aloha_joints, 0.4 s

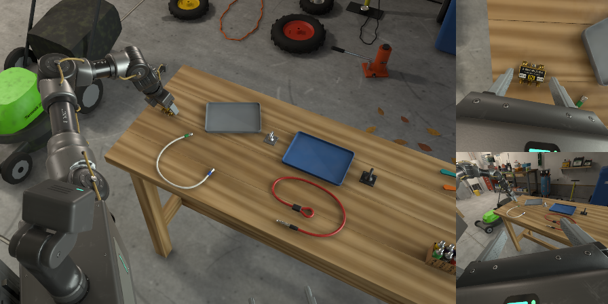R joints 56 48 -34 133 -50 8 -97, 439 -86 1099, 15 96 -24, 99 -12 11, 110. L joints 49 100 -68 89 -53 -2 -65, 345 762 854, 29 19 -94, 54 -84 0, 74. Torso joints 674. Camera 249 -361 2046, 17 58 -80, 96 -29 -1
[0.850, 1.746, -1.186, 1.553, -0.921, -0.030, -1.132, 0.67, 0.973, 0.837, -0.594, 2.316, -0.866, 0.147, -1.692, 1.00, 0.674]

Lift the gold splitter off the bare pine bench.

[0.832, 1.715, -1.210, 1.511, -0.875, -0.026, -1.153, 0.67, 0.973, 0.837, -0.594, 2.316, -0.866, 0.147, -1.692, 1.00, 0.674]
